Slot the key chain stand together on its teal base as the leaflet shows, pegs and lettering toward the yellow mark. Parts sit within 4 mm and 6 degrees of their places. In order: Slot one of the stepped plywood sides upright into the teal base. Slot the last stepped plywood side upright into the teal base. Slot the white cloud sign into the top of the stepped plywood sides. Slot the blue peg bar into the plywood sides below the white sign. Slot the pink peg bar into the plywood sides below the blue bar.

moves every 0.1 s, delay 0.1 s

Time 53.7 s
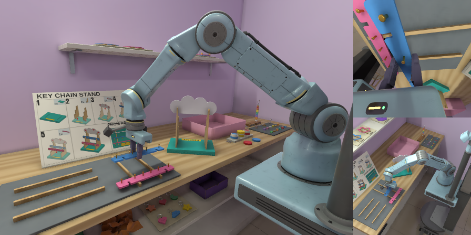C513 R465569415493599491425500566029e528470393

R511446533487476510500
R513447535487475511500
R514450537487475512500
R516454538486476513500
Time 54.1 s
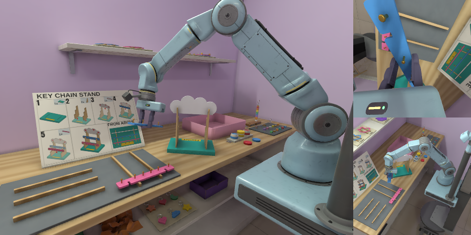C513 R471546430484594469406495534029e542458415

R518456542486476515500
R521458544486476517500
R523464544485476519500
R525470544484477521500
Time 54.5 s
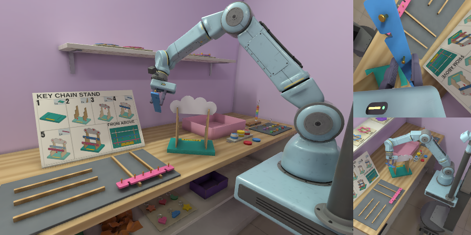C513 R480528448478580444403474502029e554457436

R528477544484478523500
R531483541484479524500
R533491538483479526500
R535500535483480527500
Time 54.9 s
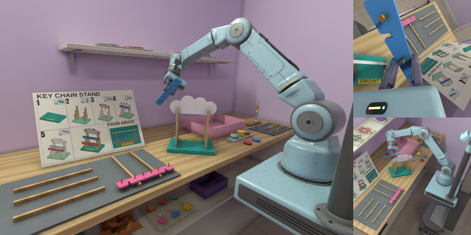C513 R492520464475558423418445484029e562464452

R537510528484482529500
R538518520484484530500
R540527511484485530500
R540534503485486530500
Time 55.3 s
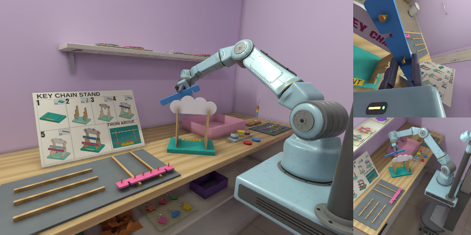C513 R508525475480527406455412484029e575479473

R536536495487489527500
R530535490490491523500
R522527489493494517500
R514518492496496511500
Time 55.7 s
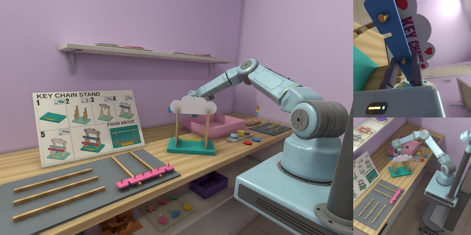C513 R524541472490502401496400498029e590501488

R507509496498498505500
hold
hold
hold
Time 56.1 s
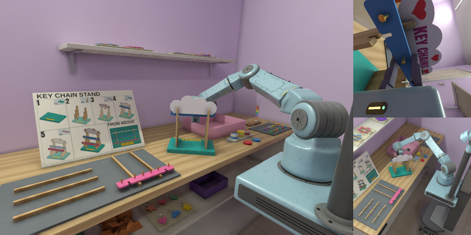C513 R525544471492500400500400500029e592504489

hold
R500502500501500500500
R500505500
R500508500501500500500
R500510500
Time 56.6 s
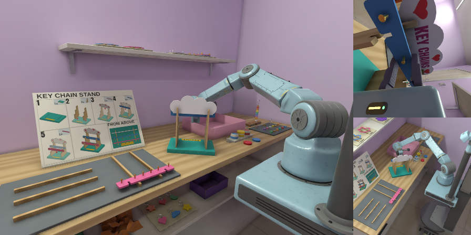C513 R525545471492501400500400499029e591504489

R500511500
R500511500
R500510500
R500509500
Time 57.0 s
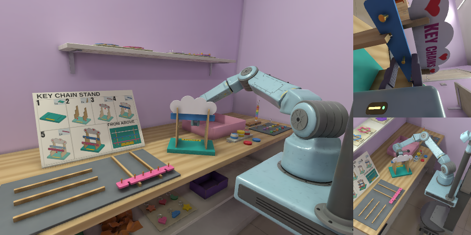C513 R525550471492501400500400499029e591508490

R500508500
R500506500
R500504500
hold
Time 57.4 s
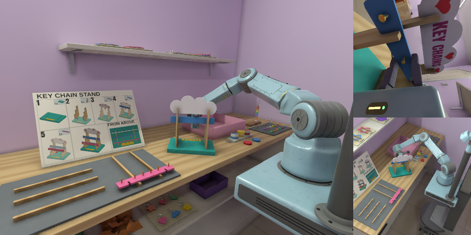C513 R525553471492501400500400499029e590509490

hold
R500500500500500500510
R500500500500500500512
hold
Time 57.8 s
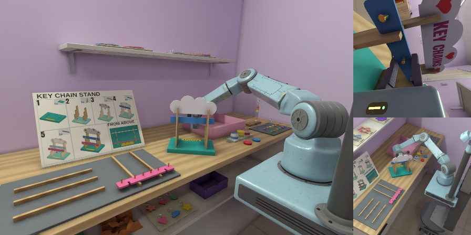C513 R525553471492501400500400499035e590509490

hold
hold
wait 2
R501500509
R502499519
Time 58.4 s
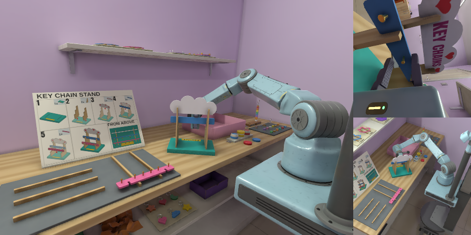C513 R525553472492501400500400499041e590510490

R502497526501499503500
R500493527503498506506
R496484520506499509500
R492473509509500512500
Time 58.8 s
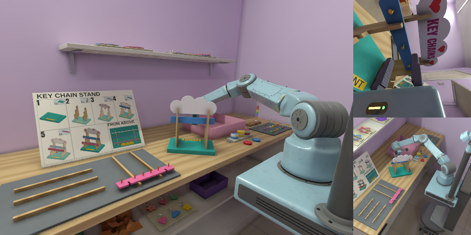C513 R525549483493505400508401494047e590515491

R485459494512502515500
R479452482515504517500
R476451473518505517500
R476454467518503516500
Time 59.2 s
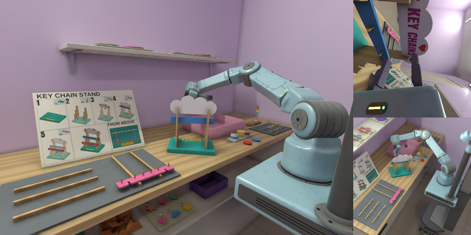C513 R517530476485525404531409472047e591494486

R474458461520500516500
R473465457521497516500
R473474454521492517500
R473483451522487517500
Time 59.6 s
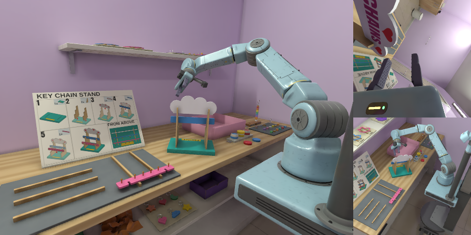C513 R506515458481549415554432449047e589473473

R474495449523481517500
R476507450524476517500
R477519454522473515500
R480528457520471513500
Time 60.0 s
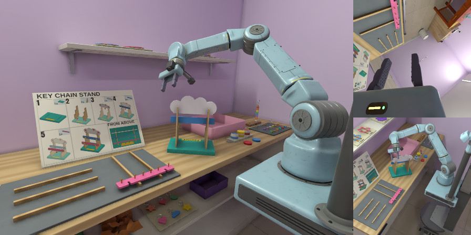C513 R495517436493573432584467456047e577465463

R482539460518469513500
R484546462516467512500
R486550467512467510500
R487555469509466509500
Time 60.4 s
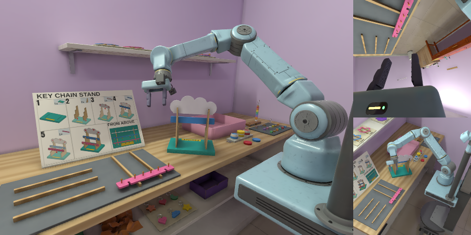C513 R487536420508587451599489498047e560470458

R489557472506467507500
R490557473502469505500
R491554475498471503500
R493548478495475501500
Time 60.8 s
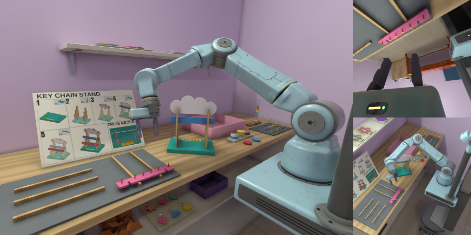C513 R483558409521590461592496540047e546481455

R495536483495481500500
R497524489495488500500
R499512495497494500500
hold
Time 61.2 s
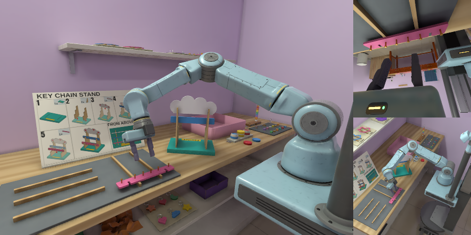C513 R481572403531587461578500562047e534496452

hold
hold
R500500500
R501508498
R502524495500500499500
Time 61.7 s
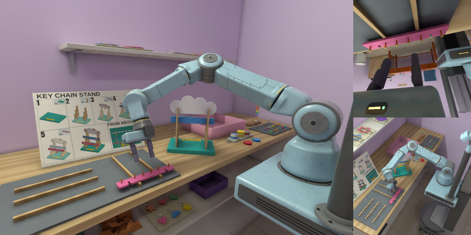C513 R481573403531587461578500562047e533497452

R503529494
R502522495
R501512498e498511503
R501508499e500507503
